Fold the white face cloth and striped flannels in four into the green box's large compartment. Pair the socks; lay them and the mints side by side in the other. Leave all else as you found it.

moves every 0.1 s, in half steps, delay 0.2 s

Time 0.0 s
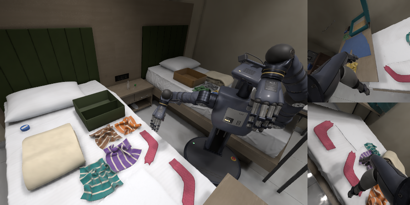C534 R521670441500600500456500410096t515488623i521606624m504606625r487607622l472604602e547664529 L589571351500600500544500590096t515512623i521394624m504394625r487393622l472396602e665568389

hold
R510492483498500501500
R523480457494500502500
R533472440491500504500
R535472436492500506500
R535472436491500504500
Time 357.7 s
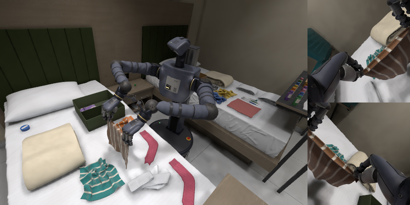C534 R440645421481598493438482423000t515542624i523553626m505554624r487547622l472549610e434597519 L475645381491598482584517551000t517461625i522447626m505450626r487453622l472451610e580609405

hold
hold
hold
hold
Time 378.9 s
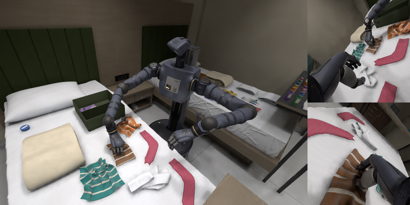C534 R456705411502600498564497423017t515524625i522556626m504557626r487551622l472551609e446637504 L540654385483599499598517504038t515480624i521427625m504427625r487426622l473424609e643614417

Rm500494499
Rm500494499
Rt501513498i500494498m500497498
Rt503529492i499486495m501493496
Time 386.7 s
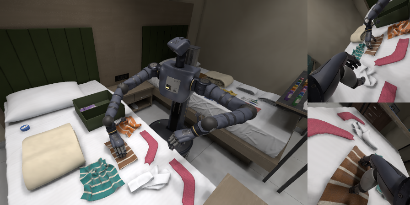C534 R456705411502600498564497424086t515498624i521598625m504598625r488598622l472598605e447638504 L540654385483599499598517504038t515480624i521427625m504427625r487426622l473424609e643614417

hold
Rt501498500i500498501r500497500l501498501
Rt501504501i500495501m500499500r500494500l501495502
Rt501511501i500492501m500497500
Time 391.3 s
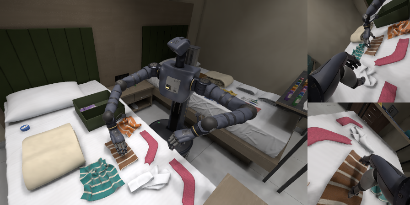C534 R457696412502600498564497423096t515487623i521606624m504606626r488607622l473602604e443632506 L539654385483599499598517504038t515480624i521427625m504427625r487426622l473424609e643614417

R500502500t500505502i500490502m500495500r500495500l500495503
R500504500t500512502i500483502m500488500r500488500l500489505
R499506498i500484501l500489505
R499506498t500512500i500489500m500489500r500490499l500488502
R500506500t500509500i500490500m500488500r500489500l500495501
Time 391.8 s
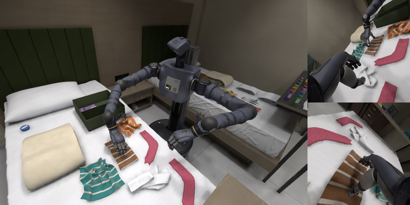C534 R457696412502600498564497423096t515490624i521600625m504604626r488603622l473598606e443632506 L539654385483599499598517504038t515480624i521427625m504427625r487426622l473424609e643614417

R500506500t500509500i500495500m500488500r500489500l500496500
R500506500t500510500i500495500m500494500r500494500l499498500
R500506500m500495500r500495500
R500506500t500507499i500494499m500497499r500496500
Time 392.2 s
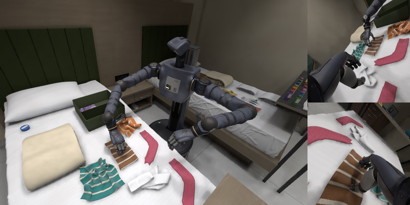C534 R457697411502600498564497423063t515506625i521582626m504586626r488586622l473585609e444633505 L539654385483599499598517504038t515480624i521427625m504427625r487426622l473424609e643614417

R500506500t500500499i500499500m500497500r500497500
R499506498t500509499i500495500m500496500
R499508498t500499500i500502500m500499500
R500506500i500502500
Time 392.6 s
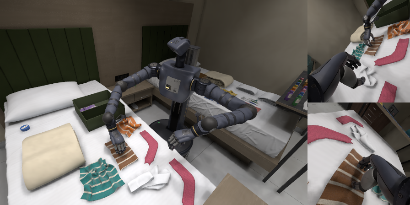C534 R457699411502600498564497423050t515515624i521578625m504581625r488581622l472583609e444633505 L539654385483599499598517504038t515480624i521427625m504427625r487426622l473424609e643614417

R500506500
R499506498m500501500
R499506498
R500506500
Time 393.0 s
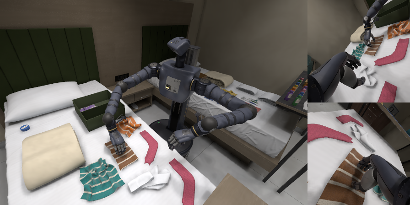C534 R456700411502600498564497423051t515514624i521580625m504580625r488581622l472583609e445634505 L539654385483599499598517504038t515480624i521427625m504427625r487426622l473424609e643614417

R500506500
hold
hold
hold
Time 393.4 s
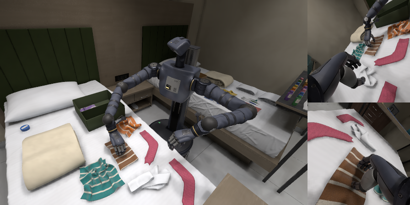C534 R456702411502600498564497423051t515514624i521580625m504580625r488581622l472583609e445635504 L539654385483599499598517504038t515480624i521427625m504427625r487426622l473424609e643614417

R500504500
R500506500
R500506500
R500506500
R500508500
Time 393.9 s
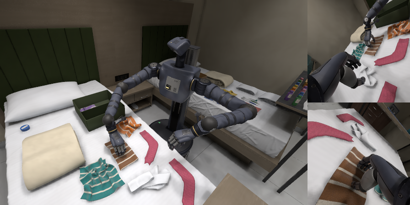C534 R456703411502600498564497423051t515514624i521580625m504580625r488581622l472583609e446636504 L539654385483599499598517504038t515480624i521427625m504427625r487426622l473424609e643614417

R500508500
R500506500
R500506500
R500506500
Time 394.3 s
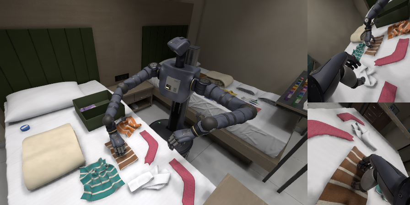C534 R456704411502600498564497424051t515514624i521580625m504580625r488581622l472583609e446637504 L539654385483599499598517504038t515480624i521427625m504427625r487426622l473424609e643614417

R500508500
hold
hold
Rt500504500i500496500m500496500r500496500l500497500
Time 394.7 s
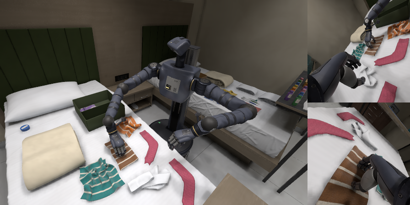C534 R456705411502600498564497423052t515514624i521580625m504580625r488581622l472583609e447637503 L540654385483599499598517504038t515480624i521427625m504427625r487426622l473424609e643614417

Rt500505500i500495500r500495500l500496500
Ri500495500m500495500r500495500
Rt500505500i500495500m500495500r500495500l500496500
Ri500495500m500495500r500495500l501496500
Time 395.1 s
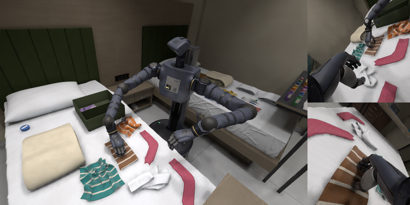C534 R456705411502600498564497423047t515515624i521577625m504577625r488577622l472580609e447637503 L540654385483599499598517504038t515480624i521427625m504427625r487426622l473424609e643614417

Rt500504500i500495500m500495500r500495500l501496500
Rt500505500i500495500m500495500r500495500l500496500
Ri500495500m500495500r500495500l500496500
Rt500505500i500494500m500495500r500495500l500496500
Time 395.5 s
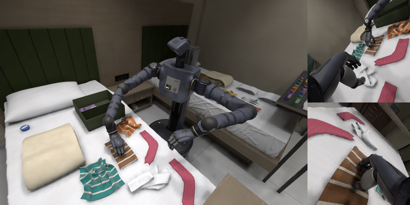C534 R456705411502600498564497423040t515517624i521572626m504572625r488571622l473575609e447637503 L540654385483599499598517504038t515480624i521427625m504427625r487426622l473424609e643614417

Rt500506500i500494500m500495500r500495500l500495500
Rt500506500i500494500m500495500r500495500l500495500
Rt500507500i500493500m500495500r500495500l500495500
Rt500507500i500493500m500495500r500495500l500494500
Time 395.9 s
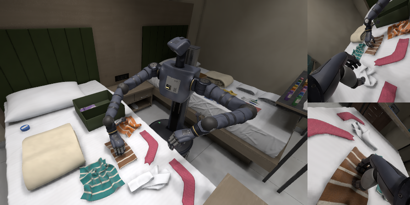C534 R456705411502600498564497423032t515520625i521566626m504567625r488565622l472569609e447637503 L540654385483599499598517504038t515480624i521427625m504427625r487426622l473424609e643614417

Rt500508499i500493499m500494499r500495500l500494500
Rt500508499i500492499m500494499r500495500l500494500
Rt500509499i500492499m500494500r500495500l500494500
Rm500495500r500494500l500494500
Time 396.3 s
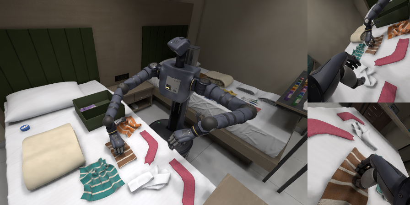C534 R456705411502600498564497423021t515525625i521559626m504561625r488559622l472562610e447637503 L540654385483599499598517504038t515480624i521427625m504427625r487426622l473424609e643614417

Rt500507500i500493500m500495500r500494500l500494500
Rt500502499i500494499m500494499r500494500l500494500
Ri500493498m500494499r500494499l501494500
Ri500494498m500494500l501495500
